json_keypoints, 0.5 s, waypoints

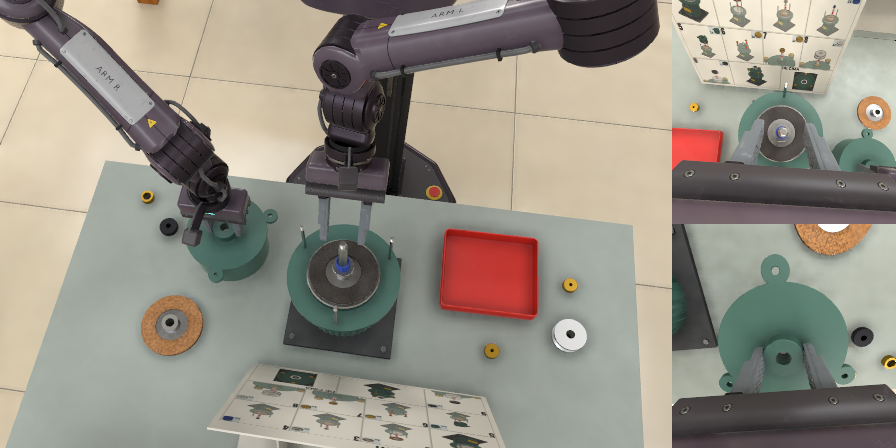R 389 -225 115, 0 0 -100, 1 -100 0, 42. L 454 6 311, 50 1 -86, 2 -100 0, 45. Base. Camera 842 75 1178, -42 -8 -90, -16 99 -2
{"right": {"points": [389.1, -225.2, 235.3, 388.3, -193.8, 115.3, 389.3, -256.2, 115.2]}, "left": {"points": [393.6, 5.1, 414.9, 454.6, -26.2, 311.2, 453.5, 39.0, 311.4]}, "base": [0.0, 0.0, 0.000]}

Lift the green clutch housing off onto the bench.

{"right": {"points": [388.9, -225.0, 228.7, 388.2, -199.2, 108.8, 388.9, -250.4, 108.7]}, "left": {"points": [393.6, 5.4, 397.3, 454.8, -25.8, 293.7, 453.7, 39.4, 293.8]}, "base": [0.0, -0.1, 0.000]}
